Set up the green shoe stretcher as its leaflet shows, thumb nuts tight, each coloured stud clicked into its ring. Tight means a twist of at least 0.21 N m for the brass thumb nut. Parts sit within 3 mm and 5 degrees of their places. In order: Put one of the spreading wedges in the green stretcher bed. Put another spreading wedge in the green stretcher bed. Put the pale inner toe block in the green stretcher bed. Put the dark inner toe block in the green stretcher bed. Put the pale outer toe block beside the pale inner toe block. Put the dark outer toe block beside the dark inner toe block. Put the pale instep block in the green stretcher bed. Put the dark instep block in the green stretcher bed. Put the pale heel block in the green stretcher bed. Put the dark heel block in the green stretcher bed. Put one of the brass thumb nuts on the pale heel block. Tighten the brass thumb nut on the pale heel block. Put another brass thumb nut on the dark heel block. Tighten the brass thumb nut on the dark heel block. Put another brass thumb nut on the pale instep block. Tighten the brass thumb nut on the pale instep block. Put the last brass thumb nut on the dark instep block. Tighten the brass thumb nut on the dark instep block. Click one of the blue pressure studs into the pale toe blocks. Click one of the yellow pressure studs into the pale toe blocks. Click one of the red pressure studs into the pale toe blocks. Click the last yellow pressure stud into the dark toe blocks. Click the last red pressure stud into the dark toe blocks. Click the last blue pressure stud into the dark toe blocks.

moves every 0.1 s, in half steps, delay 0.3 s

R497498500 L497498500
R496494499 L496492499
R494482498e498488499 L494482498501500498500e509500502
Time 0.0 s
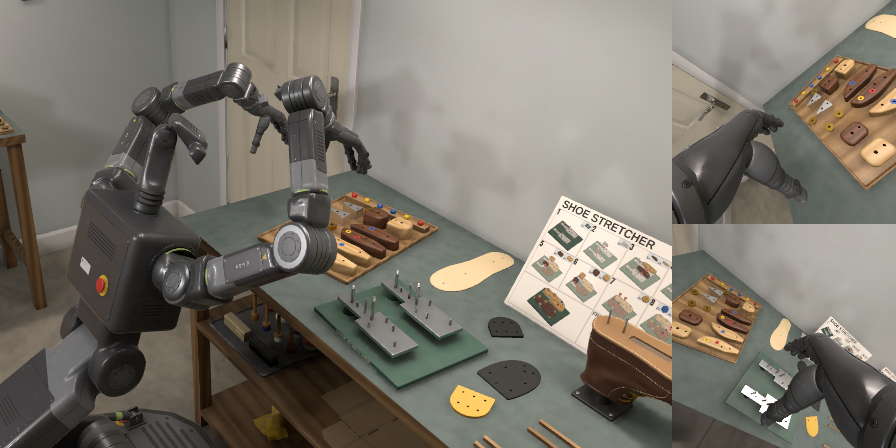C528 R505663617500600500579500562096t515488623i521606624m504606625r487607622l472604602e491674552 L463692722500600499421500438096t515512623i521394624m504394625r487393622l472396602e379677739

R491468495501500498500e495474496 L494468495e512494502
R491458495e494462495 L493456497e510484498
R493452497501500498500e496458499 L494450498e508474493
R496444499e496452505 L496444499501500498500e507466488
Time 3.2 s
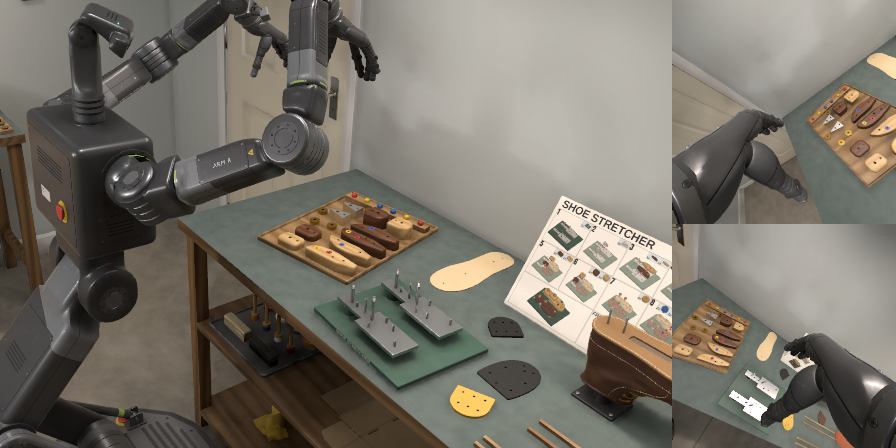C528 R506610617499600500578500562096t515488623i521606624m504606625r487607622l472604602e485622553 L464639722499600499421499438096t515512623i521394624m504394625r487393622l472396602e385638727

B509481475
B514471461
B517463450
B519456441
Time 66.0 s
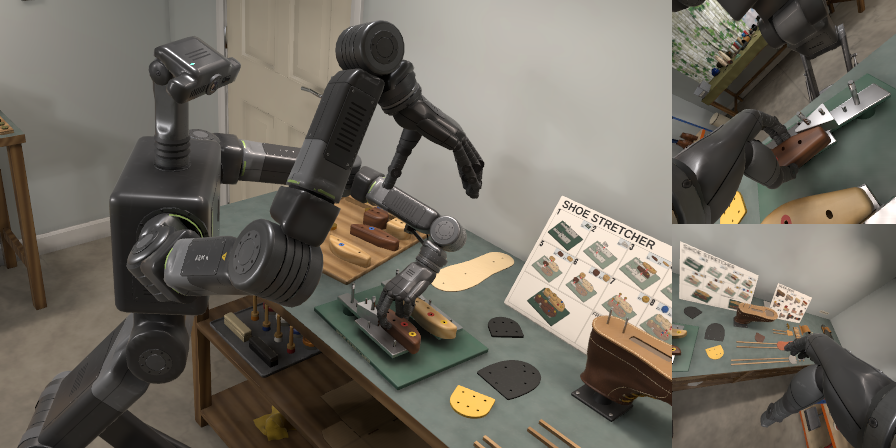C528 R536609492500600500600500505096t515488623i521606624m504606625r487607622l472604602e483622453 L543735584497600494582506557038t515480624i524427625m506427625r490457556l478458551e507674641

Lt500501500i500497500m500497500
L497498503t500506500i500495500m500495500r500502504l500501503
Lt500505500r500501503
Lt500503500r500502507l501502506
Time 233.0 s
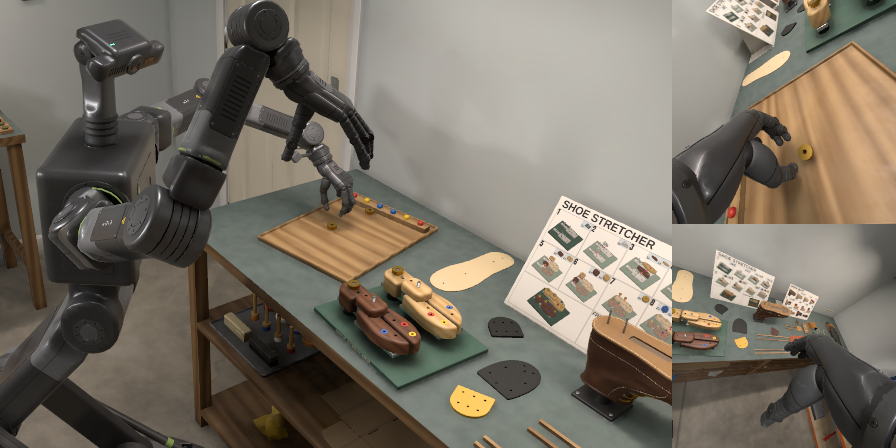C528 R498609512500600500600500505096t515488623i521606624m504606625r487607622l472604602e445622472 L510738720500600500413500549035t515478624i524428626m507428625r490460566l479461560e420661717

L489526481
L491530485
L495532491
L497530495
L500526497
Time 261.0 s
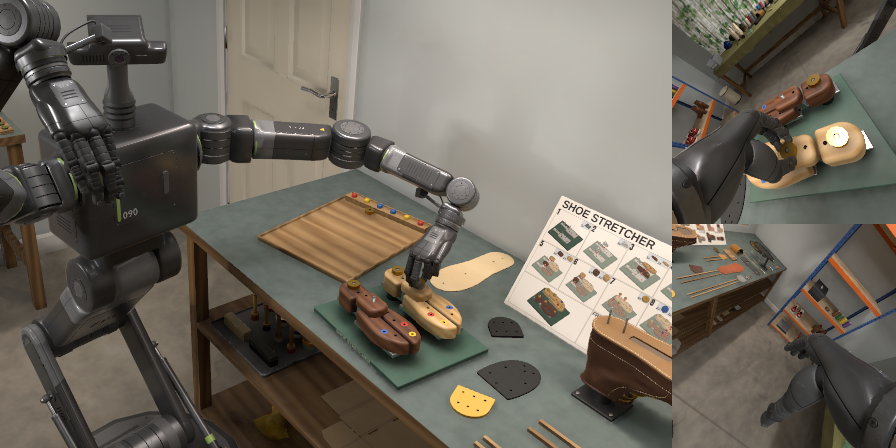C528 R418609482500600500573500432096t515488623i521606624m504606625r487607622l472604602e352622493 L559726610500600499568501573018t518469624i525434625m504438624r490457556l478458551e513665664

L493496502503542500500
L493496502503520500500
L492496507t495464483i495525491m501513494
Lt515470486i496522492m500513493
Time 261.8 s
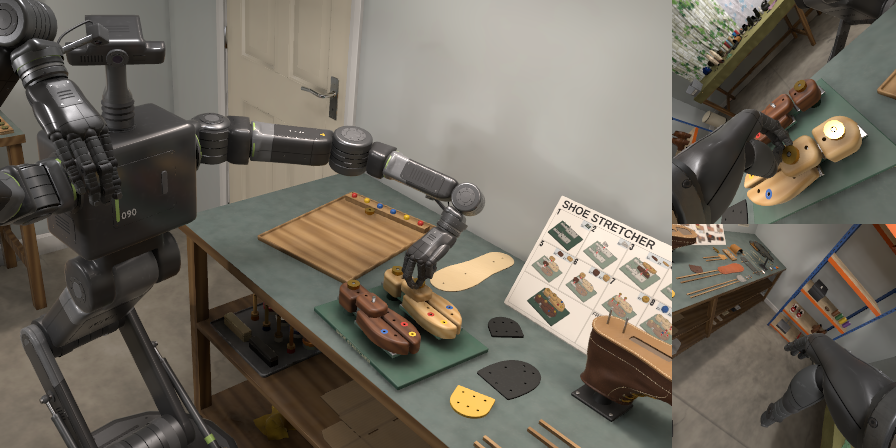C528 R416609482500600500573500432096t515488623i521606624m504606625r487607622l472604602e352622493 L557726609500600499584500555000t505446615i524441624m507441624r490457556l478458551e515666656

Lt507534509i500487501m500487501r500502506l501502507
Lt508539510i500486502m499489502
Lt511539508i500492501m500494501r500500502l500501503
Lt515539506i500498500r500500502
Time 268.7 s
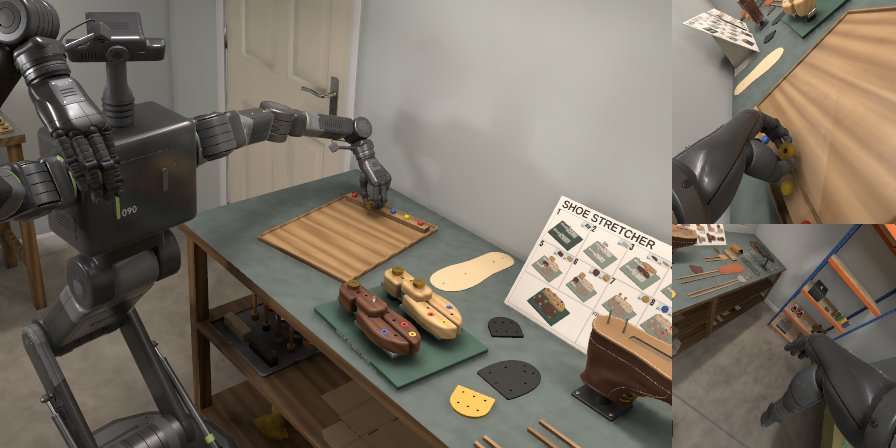C528 R417609483500600500573500432096t515488623i521606624m504606625r487607622l472604602e351622493 L537741742500600500438500579021t516470624i524434625m506434625r490460562l479460556e463674723

L497438382500508500500
L496462368500508500500
L495482360498510499500r500499499l500499498
L495492360498510499500
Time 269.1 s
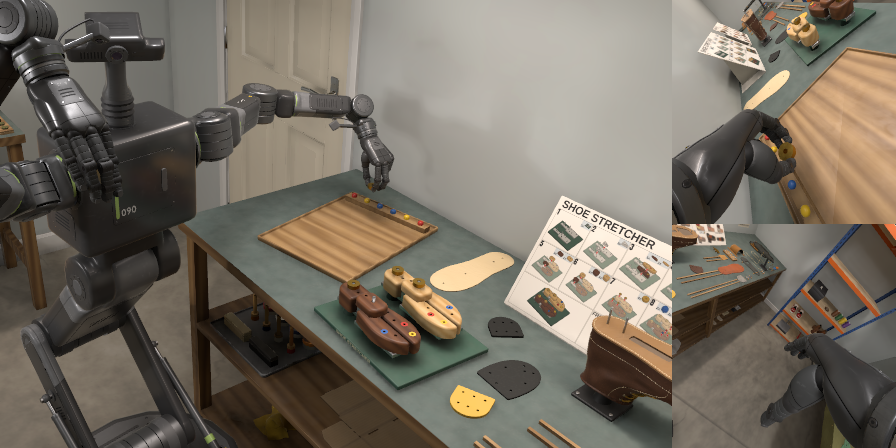C528 R417609483500600500573500432096t515488623i521606624m504606625r487607622l472604602e352622493 L536720727500600500441500581021t516470624i524435625m506434625r490460558l479460553e451662728

L494498361499508502500
L493498358499506502500t501482494r499499499
L495498360
L495498360498498499500
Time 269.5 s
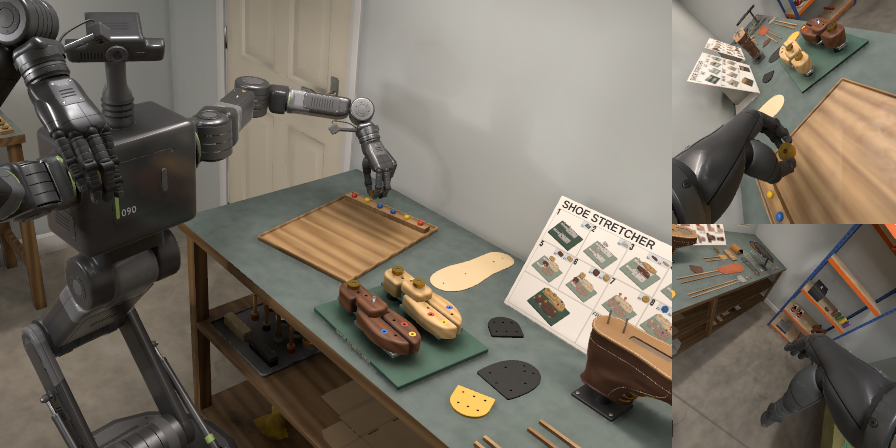C528 R417609483500600500573500432096t515488623i521606624m504606625r487607622l472604602e352622493 L535716703501600500446500584021t516470624i524435625m506434625r490459557l478459551e449660728

L494498361498494499500
L494498361500492500500e551486485
L494496361500490500500e566492476
L495498360498484499500e574496469
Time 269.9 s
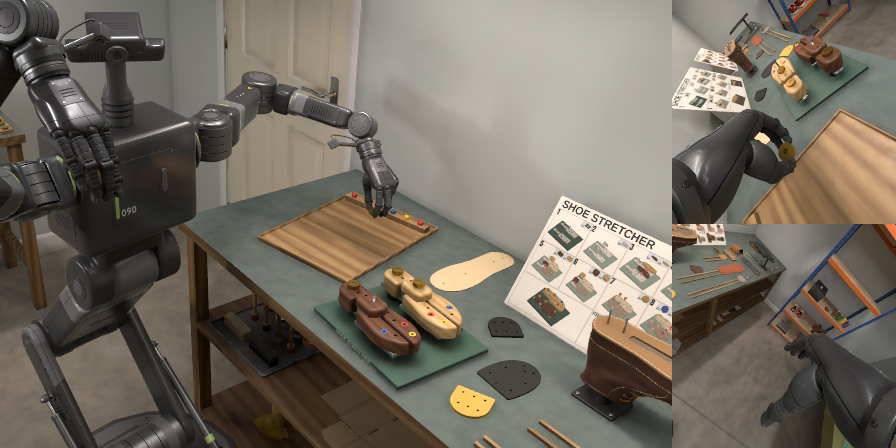C528 R417609483500600500573500432096t515488623i521606624m504606625r487607622l472604602e352622493 L534717676500600500447500585021t515470624i524435625m506434625r490458556l478459551e454656727

L495496360498480499500e583502461
L494498361498478499500e589512454
L495496363498476499500e597518437
L495498363500474500500
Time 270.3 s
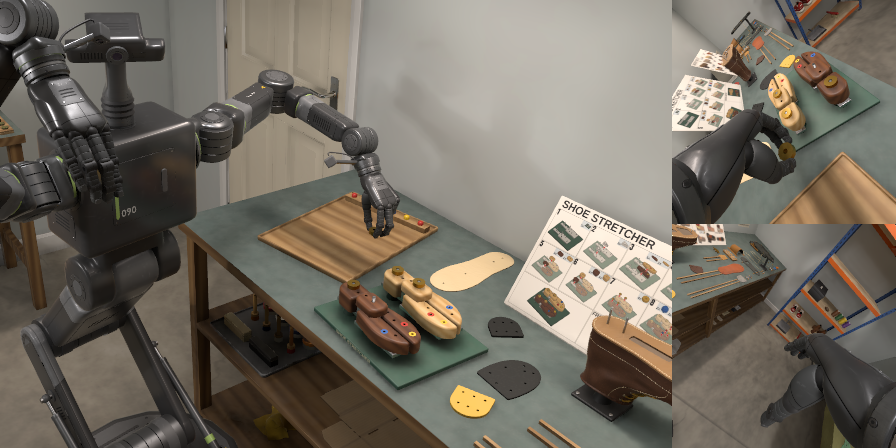C528 R417609483500600500573500432096t515488623i521606624m504606625r487607622l472604602e352622493 L533717649500600501442500581021t515470624i524435625m506434625r490458556l478459551e466654723

L495498363500472500500
L496496365498472499500
L495500375498474499500
L496510399498478499500e568516400
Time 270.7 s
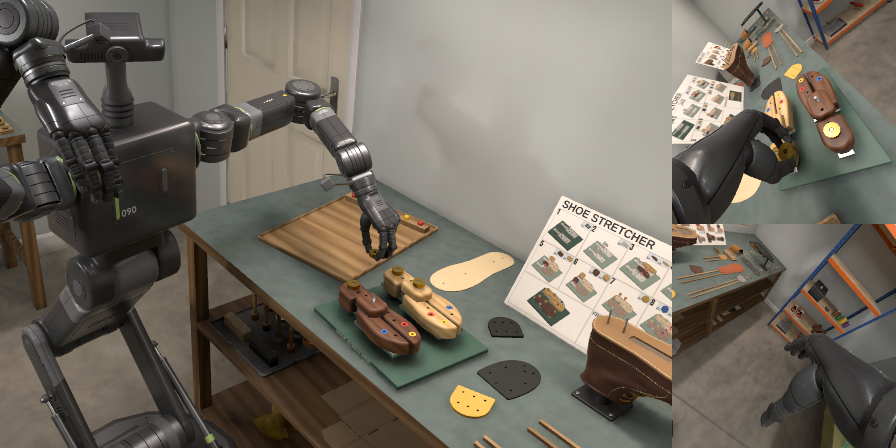C528 R417609483500600500573500432096t515488623i521606624m504606625r487607622l472604602e352622493 L532717618500600501428499570021t515470624i524435625m506434625r490458556l478459551e491659706

L495524429500486500500e544514430
L499526463500492500500e523508459
L497516487e508506483
L498504499e501502498
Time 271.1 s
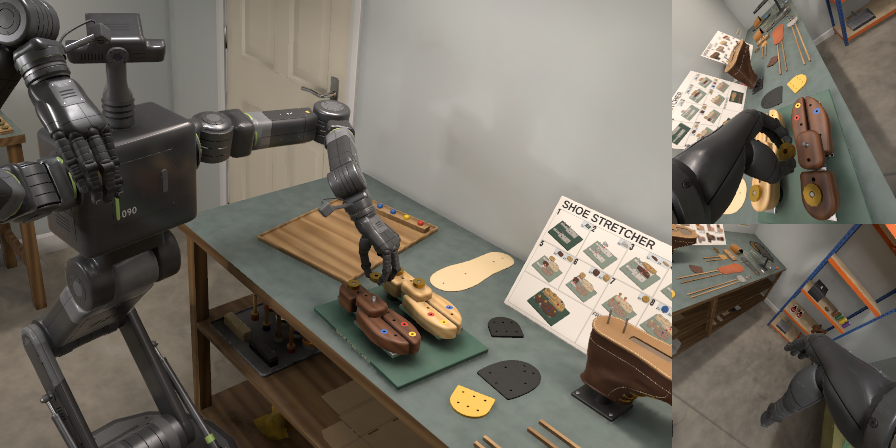C528 R417609482500600500573500432096t515488623i521606624m504606625r487607622l472604602e352622493 L531718595500600500418500557021t515470624i524435625m506434625r490458556l478459551e505663687

hold
hold
hold
hold
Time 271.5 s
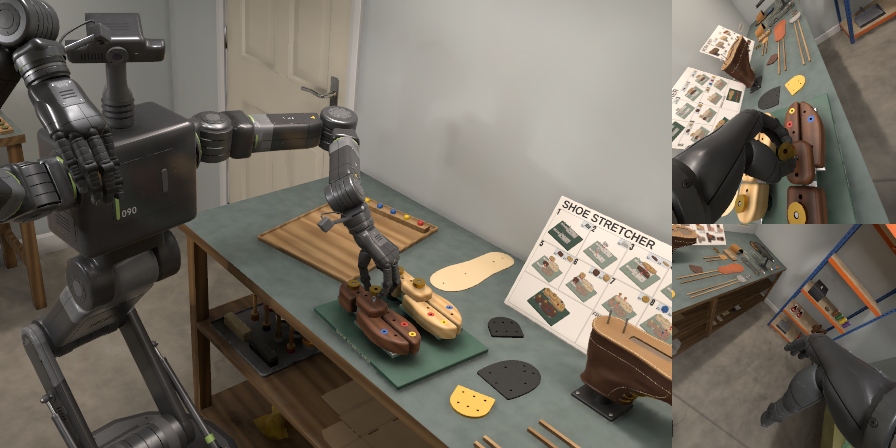C528 R417609482500600500573500432096t515488623i521606624m504606625r487607622l472604602e352622493 L531721592500600500417500555021t515470624i524435625m506434625r490458556l478459551e506664684

L499496502
L499496504
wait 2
Lt500482494i498510497m501510496r500499499
hold
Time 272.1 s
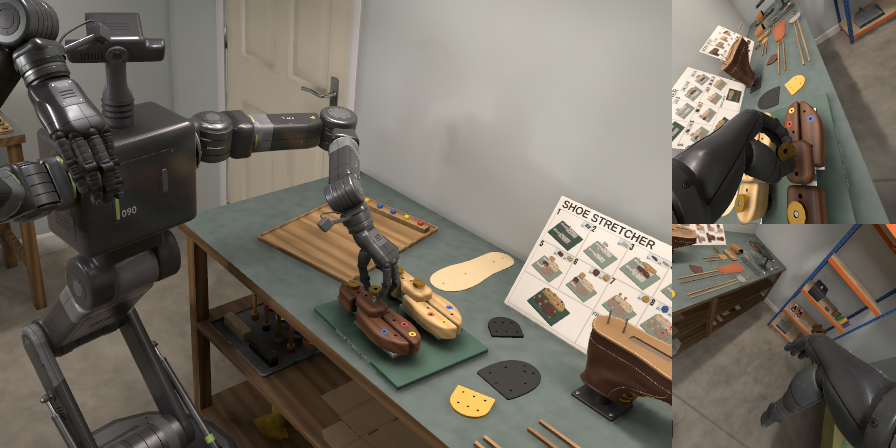C528 R417609482500600500573500432096t515488623i521606624m504606625r487607622l472604602e352622493 L531721592500600500417500556021t515470624i524435625m506434625r490458556l478459551e506664685

L499500502
L496502502498500499500
L495506503498500496500
L496506502
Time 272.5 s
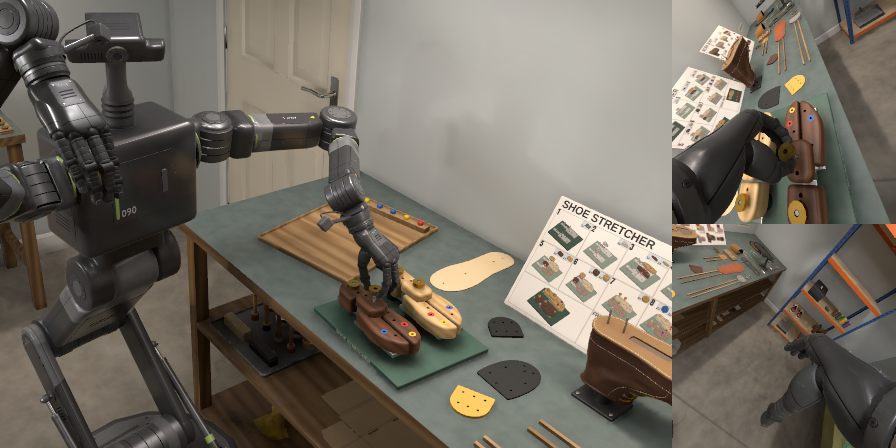C528 R417609482500600500573500432096t515488623i521606624m504606625r487607622l472604602e352622493 L531721592500600500417500556021t514471624i524435625m507434625r490457556l478459551e506664685

L497506500
L498506499
L498506499
L500504500t503481494m499509496
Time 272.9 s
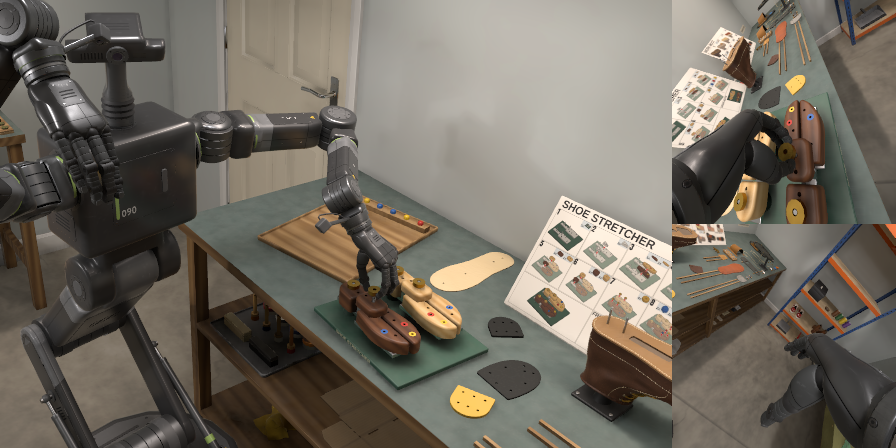C528 R417609482500600500573500432096t515488623i521606624m504606625r487607622l472604602e352622493 L531722593502600499417502555021t514471624i524435625m507434625r490457556l478459551e506664686

L499502502
hold
hold
L500498500
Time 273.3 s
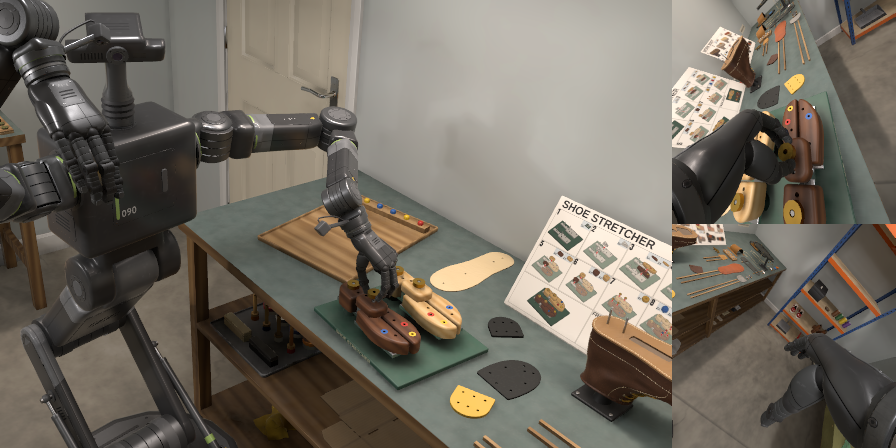C528 R417609482500600500573500432096t515488623i521606624m504606625r487607622l472604602e352622493 L530724592502600499417502556021t514471624i524435625m507434625r490457556l478459551e506665685

hold
hold
L498502499499500502500
L498504499497500503500
L500506500
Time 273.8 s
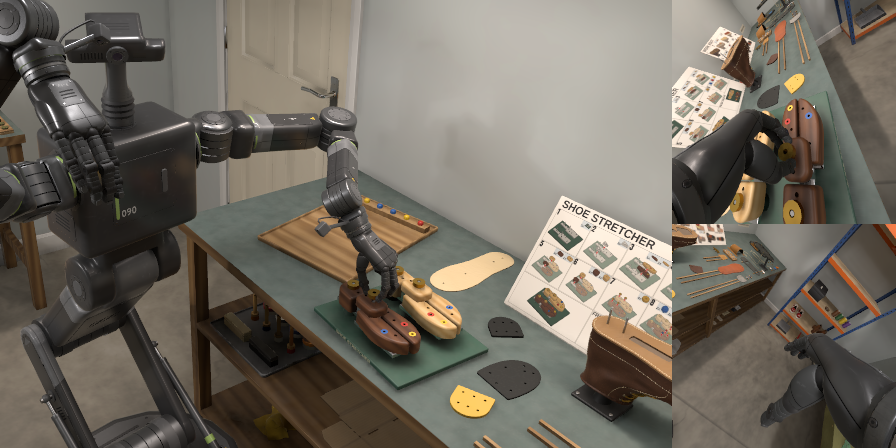C528 R417609482500600500573500432096t515488623i521606624m504606625r487607622l472604602e352622493 L531724593502600499417502556021t515471624i524435625m506435625r490457556l478459551e506665685

L500504500499504502500
L500504500500528500500
L499502502500556500500
L497500500500572500500
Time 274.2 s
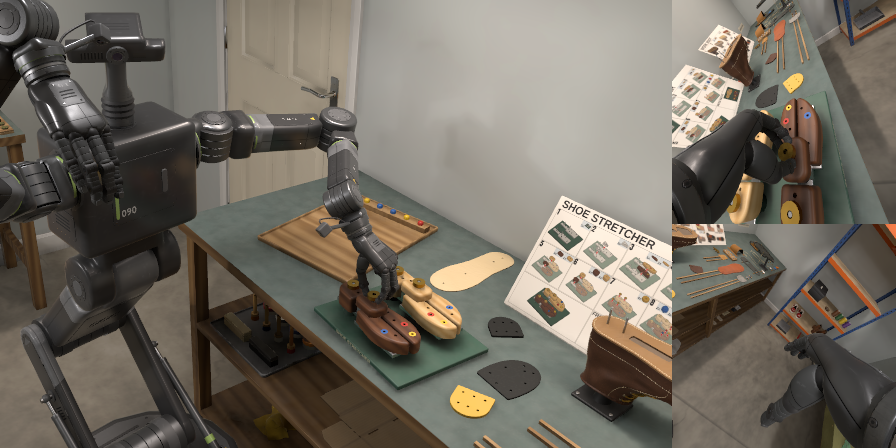C528 R417609483500600500573500432096t515488623i521606624m504606625r487607622l472604602e352622493 L531725592500600498417501556021t515471624i524435625m506434625r490457556l478459551e506665685

L499500502500576500500
L499500502500578500500
L499500502500572500500
L497498500500548500500
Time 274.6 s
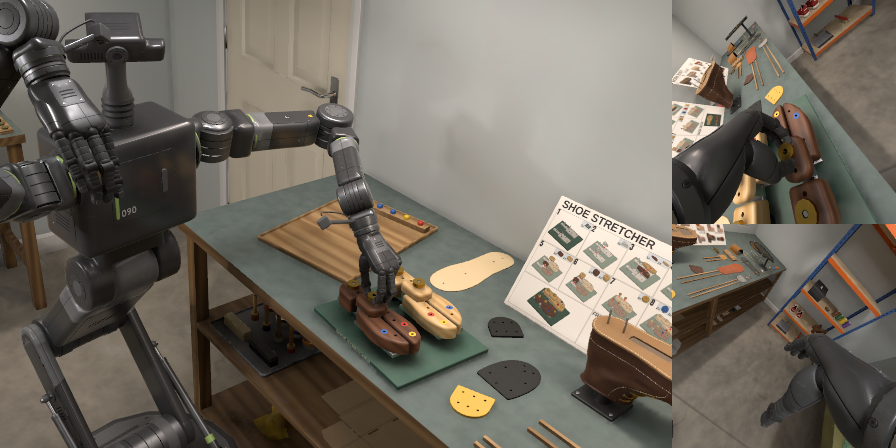C528 R417609483500600500573500432096t515488623i521606624m504606625r487607622l472604602e352622493 L531726592499600499443501582021t515471624i524436625m506434625r490457556l478459551e504664689

hold
hold
hold
Lt501486496i498507498m501507498
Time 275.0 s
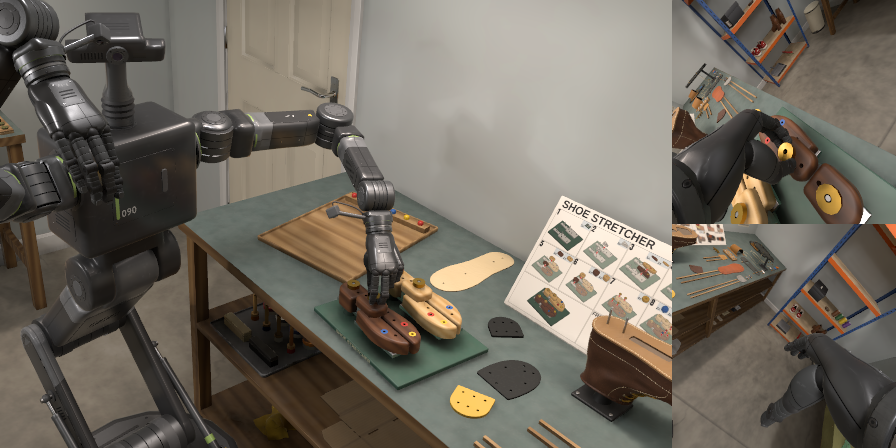C528 R417609482500600500573500432096t515488623i521606624m504606625r487607622l472604602e352622493 L531726593499600499479501598021t516471624i524435625m506434625r490457556l478459551e503664690

Lt500495499i499502499m500502499
Lt500501500i500499500m500499500
Lt500501500
Lt500502500i500498500m500499500
Lt500502500i500498500m500498500
Lt500505500i500495500m500496500r500501501l500501501
L500498500m500495500r500501502
Lm500497500r500502506l501502505
L500498500m500499500r500501504l501501504
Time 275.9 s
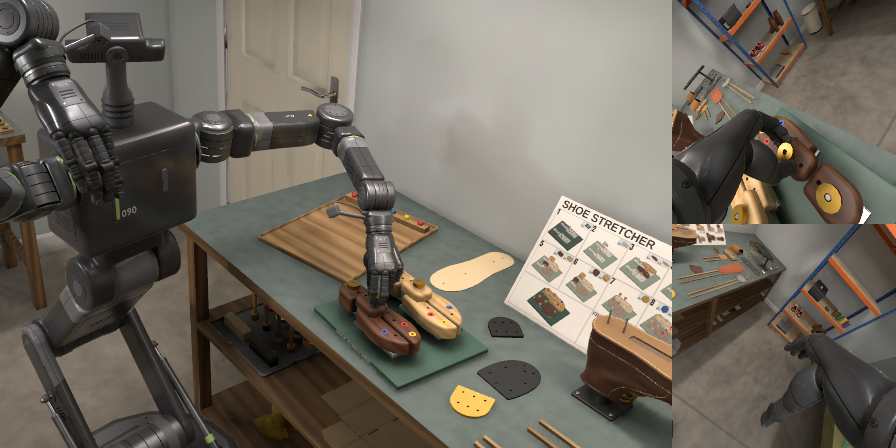C528 R417609482500600500573500432096t515488623i521606624m504606625r487607622l472604602e352622493 L530726593499600499480501598027t515474624i524432625m506431625r490457556l478459551e504664689

Lm500501500
L502496491501500498500r500502503l500499503
L507494485503498497500r500502503l500500503
L517494483501488498500r500501503l500500503
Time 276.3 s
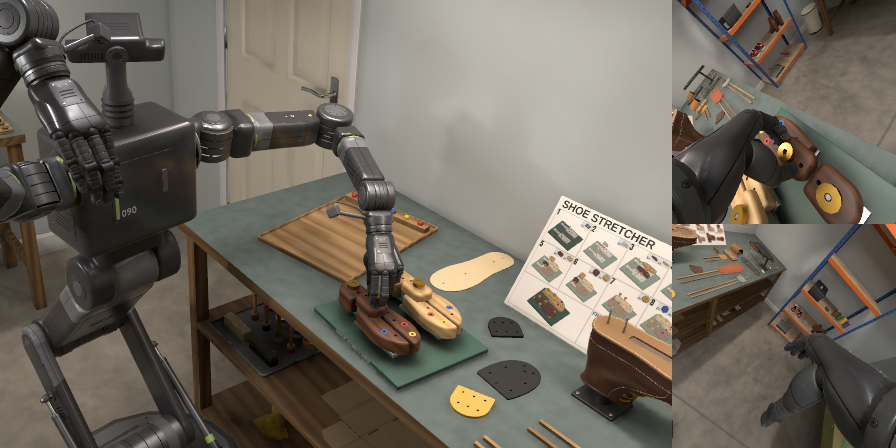C528 R417609483500600500573500432096t515488623i521606624m504606625r487607622l472604602e352622493 L531726593499600499480501598035t515478624i524429625m506427625r490459561l478461555e504664689

L527496486500476500500r500500502
L531496487498470499500
L527498486498468499500t498494499r500499501l501500501
L517498483498468499500t499492499r500499501e509494482
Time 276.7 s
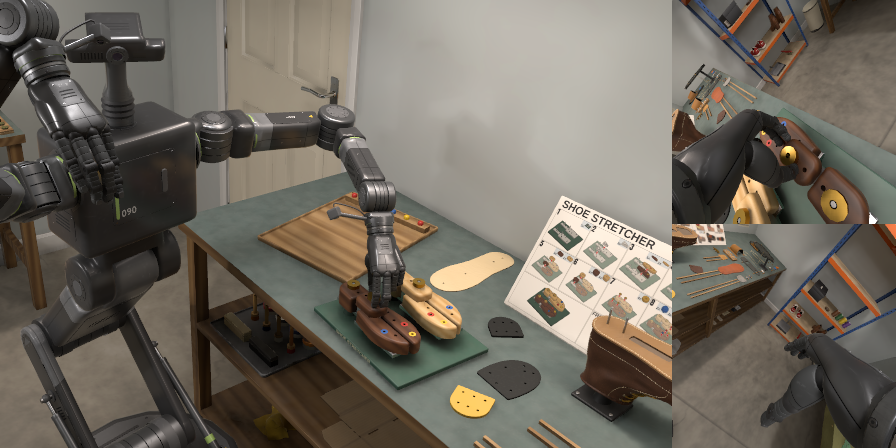C528 R417609483500600500573500432096t515488623i521606624m504606625r487607622l472604602e352622493 L532725591500600500477500597037t516481625i524429625m506428625r490461564l478460558e505664687

L508498481500466500500t501491499r500499501l501501501e509496482
L496496479500466500500
L488496480500466500500t505492499
L480496484500468500500t508494500
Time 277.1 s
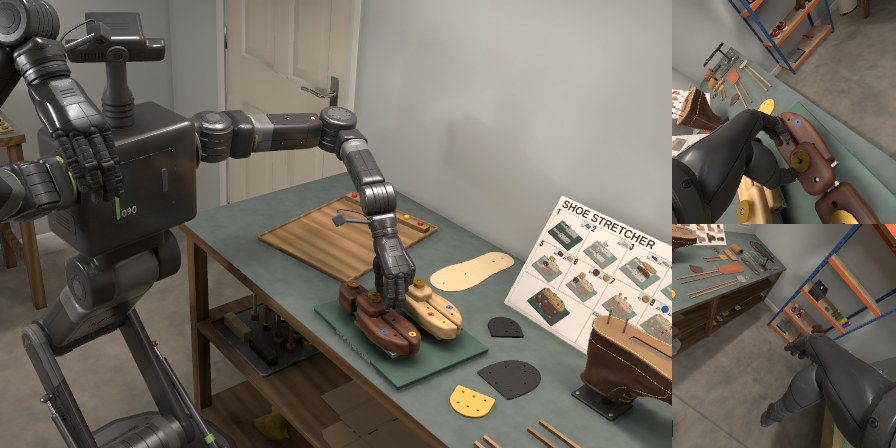C528 R417609483500600500573500432096t515488623i521606624m504606625r487607622l472604602e352622493 L537726589500600500457500590039t512483624i524429625m506428625r490460565l479460559e506664685

L474498487500468500500t510497500
L473500496500466500500t511503501
L477502507500466500500t508508502
L483500517500466500500t505510502
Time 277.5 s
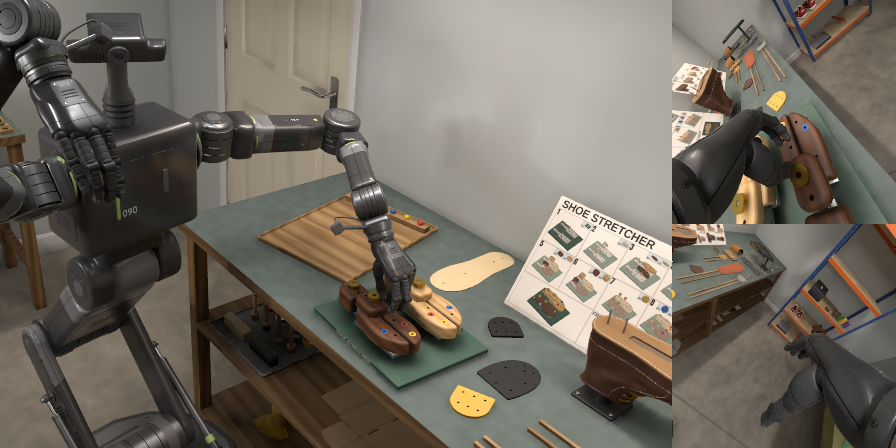C528 R418609483500600500573500432096t515488623i521606624m504606625r487607622l472604602e352622493 L537725585500600500438500579027t509471622i524429625m506428625r490460566l479461560e508664681

L493498525500468500500t501509502
L500498528500480500500t498507501
L506500531t496506501
L513500528t493503500
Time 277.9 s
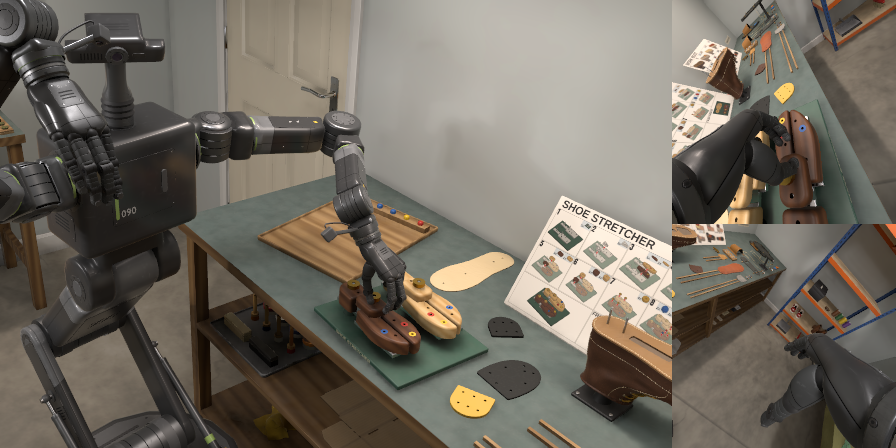C528 R417609482500600500573500432096t515488623i521606624m504606625r487607622l472604602e352622493 L533725585500600500422500563030t521474624i524429625m506428625r490460566l479461560e508666680

L521500525501500498500t491500500
L529500515t490497499
L530498504t491493499
L524498489t495491499
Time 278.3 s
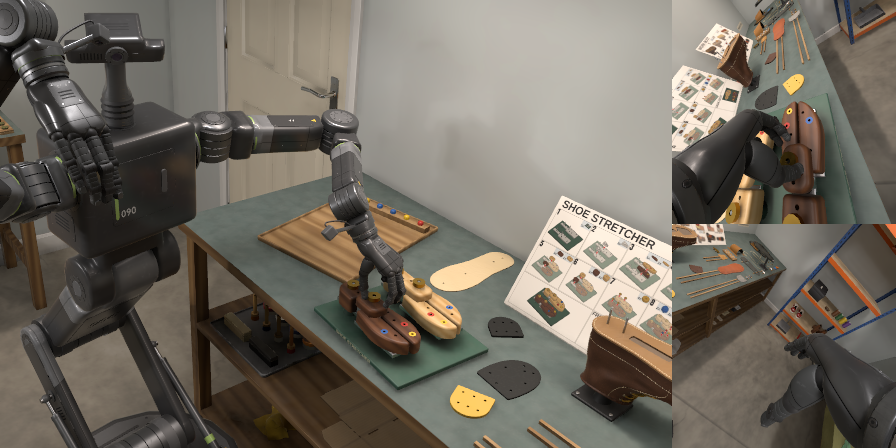C528 R417609482500600500573500432096t515488623i521606624m504606625r487607622l472604602e352622493 L533725590499600500417500555040t523484625i524429625m506428625r490460566l479461560e507665683

L515498479t499492499
L503498474t501494500
L494496472t504493500
L484496472t507494500
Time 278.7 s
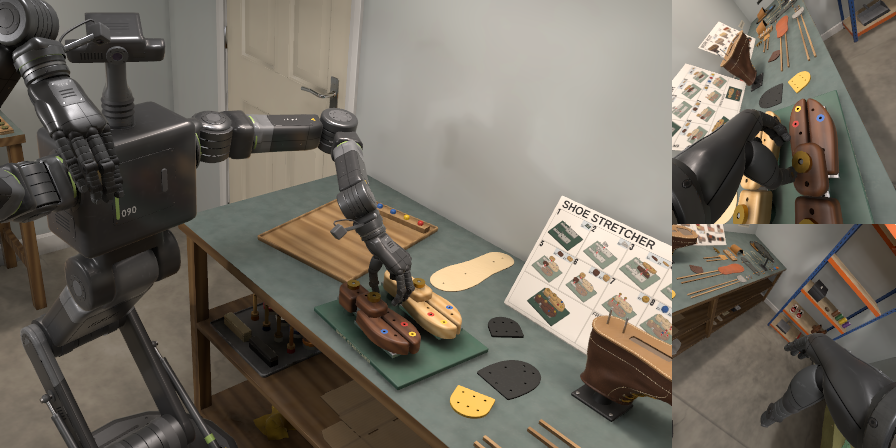C528 R417609483500600500573500432096t515488623i521606624m504606625r487607622l472604602e352622493 L539726592500600500417500555038t510481624i524429625m506428625r490460566l479461560e507666682

L476498473t510497500e508498483
L468498482t512502501e506496487
L467498494t511507502
L471500510t508511502
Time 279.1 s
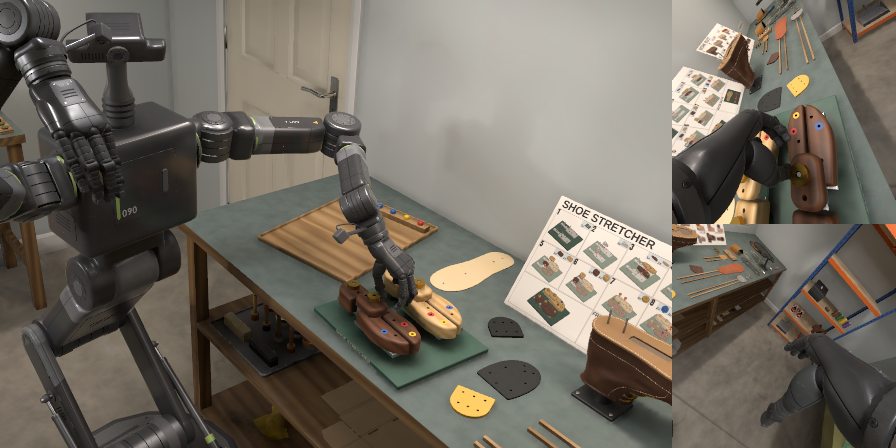C528 R417609483500600500573500432096t515488623i521606624m504606625r487607622l472604602e352622493 L539726588500600500417500555029t506473623i524429625m506428625r490460566l479461560e508666680

L480502522t504512502
L492502529t500511502
L502500530t497508501
L513500528t494506501
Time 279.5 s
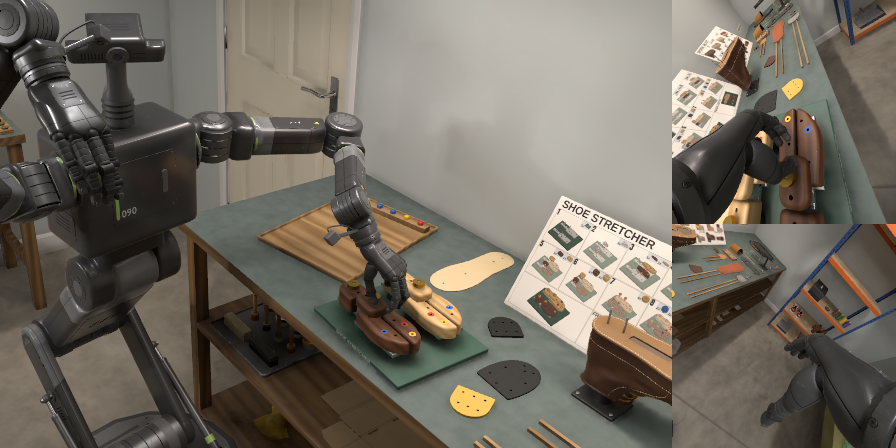C528 R417610482500600500573500432096t515488623i521606624m504606625r487607622l472604602e352622493 L534725585500600500417500556027t520471623i524429625m506428625r490460566l479461560e509666678

L521500525t492503500
L529500515t490499500
L529500505t490494499
L525498492t493491499
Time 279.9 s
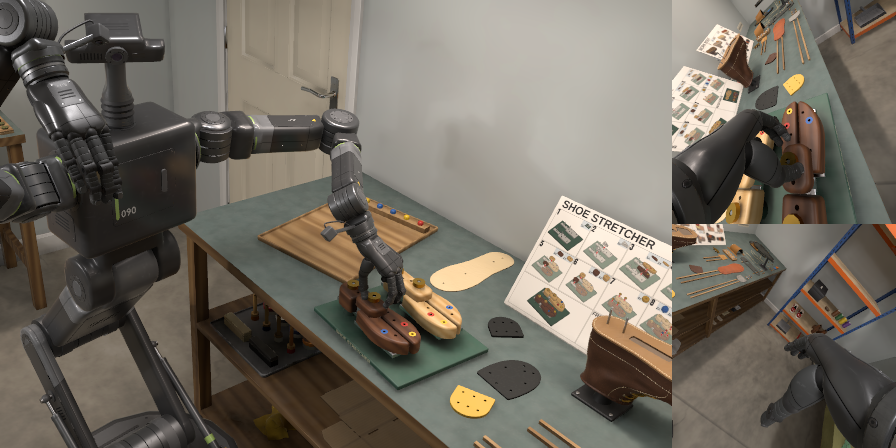C528 R417609482500600500573500432096t515488623i521606624m504606625r487607622l472604602e352622493 L534726591500600500417500555042t523485625i524429625m506428625r490460566l479461560e507665684

L516498480t497489499
L504498473t500492499
L493498471t503492500
L484496472t507493500
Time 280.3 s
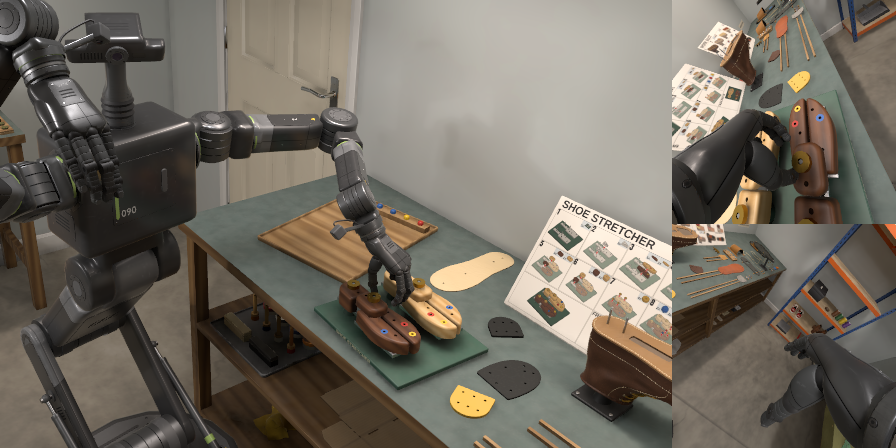C528 R417609483500600500573500432096t515488623i521606624m504606625r487607622l472604602e352622493 L538726592500600500417500555040t511484625i524429625m506428625r490460566l479461560e507665683

L476498476t510496501
L468498482t513500501
L465500495t512506502
L470502509t509510502
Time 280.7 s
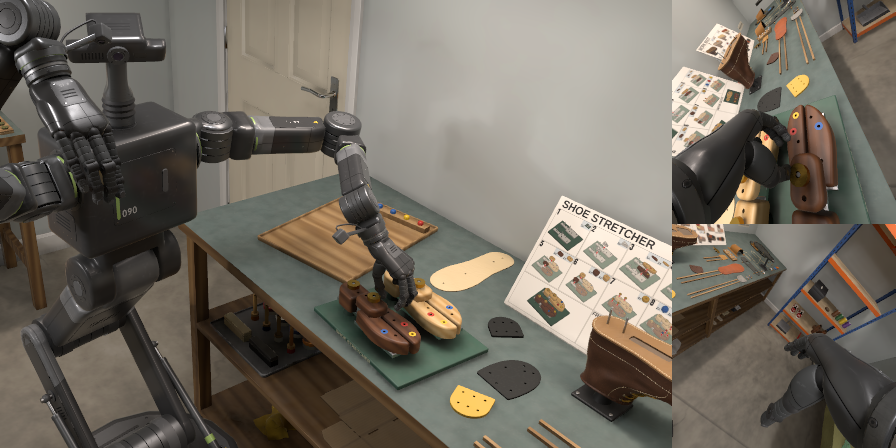C528 R418609483500600500573500432096t515488623i521606624m504606625r487607622l472604602e352622493 L539726587500600500417500555028t506472623i524429625m506428625r490460566l479461560e509666679

L480502522t505512502
L492500529t501512502
L499500533t497511501
L493500531t494509501
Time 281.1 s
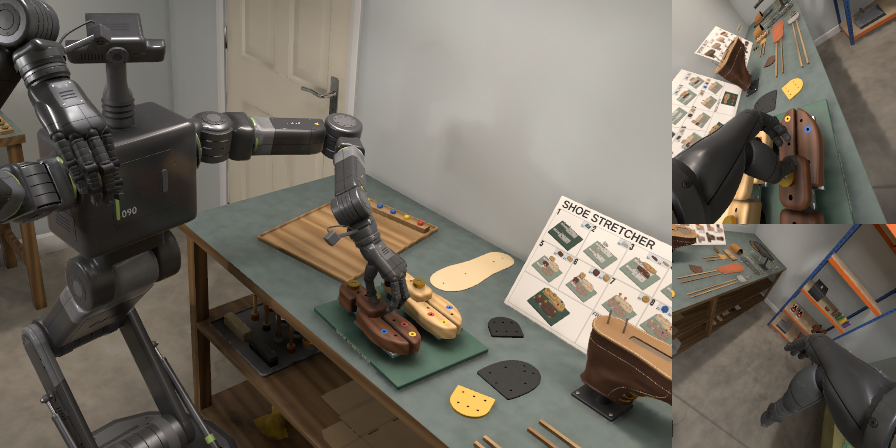C528 R417610482500600500573500432096t515488623i521606624m504606625r487607622l472604602e352622493 L534726585500600500417500556026t520469623i524429625m506428625r490460566l479461560e509666678

L484500526t492506500
L485500516t491501500
Lt496496499
Lt498495499
